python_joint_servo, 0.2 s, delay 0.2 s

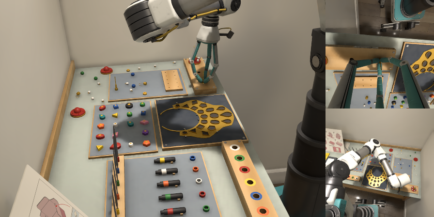R joints -39 59 -112 129 122 96 -30, -340 -274 35, 8 -12 -99, 81 -57 14, 3, tips 0 -7 199, 7 4 200, -8 4 200. Torso joints 431. Base. Camera 787 -716 658, -83 21 -53, 27 96 -4
arm.servo_j([-0.684, 1.031, -1.960, 2.248, 2.124, 1.680, -0.527])
arm.gripper.move(0.003)
arm.move_thumb(0.000, -0.007, 0.199)
arm.move_index(0.007, 0.004, 0.200)
arm.move_middle(-0.008, 0.004, 0.200)
torso.move(0.431)
base.move(0.000, 0.000, 0.000)

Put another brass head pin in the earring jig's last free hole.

arm.servo_j([-0.682, 1.031, -1.959, 2.247, 2.126, 1.679, -0.527])
arm.gripper.move(0.013)
arm.move_thumb(0.000, -0.014, 0.200)
arm.move_index(0.013, 0.007, 0.200)
arm.move_middle(-0.013, 0.007, 0.200)
